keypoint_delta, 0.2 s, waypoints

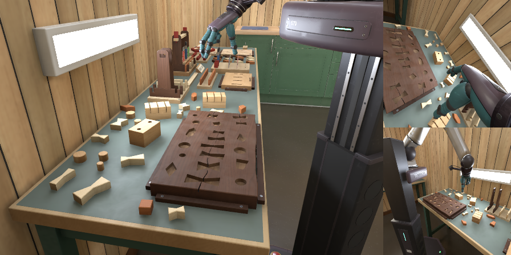R 98 178 962, 1 100 -1, -92 0 -40, 96, tips 15 -12 123, 23 106 124, 6 106 125, -10 40 66, -21 39 60. Base. Camera 429, 0 43 90, 100 1 0

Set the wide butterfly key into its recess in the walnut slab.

R489513499519492492517507497t500500500i499500500m499500500r500500500l500500500
